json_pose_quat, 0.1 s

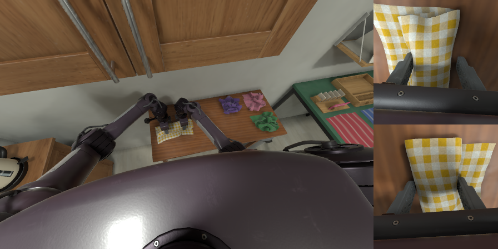R 500 -64 777, -1 0 -100, -100 -3 1, 65. L 494 51 777, -1 0 -100, 100 3 -1, 65. Base. Head -12 63. Camera 118 -12 1529, 44 -9 -89, -20 -98 0
{"right": {"position": [0.500, -0.064, 0.777], "rotation": [0.002, 0.719, -0.695, -0.002], "gripper": 0.065}, "left": {"position": [0.494, 0.051, 0.777], "rotation": [0.001, -0.696, -0.718, 0.004], "gripper": 0.065}, "base": [0.000, 0.000, 0.000], "head": [-0.201, 1.099]}

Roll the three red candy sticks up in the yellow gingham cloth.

{"right": {"position": [0.533, -0.064, 0.777], "rotation": [0.001, 0.715, -0.699, -0.001]}, "left": {"position": [0.528, 0.051, 0.777], "rotation": [-0.002, -0.699, -0.715, 0.002]}, "head": [-0.203, 1.099]}
